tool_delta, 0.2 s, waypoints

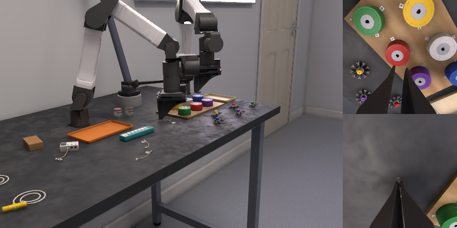R -45 344 1163, 2 100 1, 9 -1 100, 4. L 89 278 1296, 2 100 -6, -1 6 100, 16. Camera 1165, 0 28 96, 100 2 0

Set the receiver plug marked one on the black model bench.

R498500503500500500496 L500500500
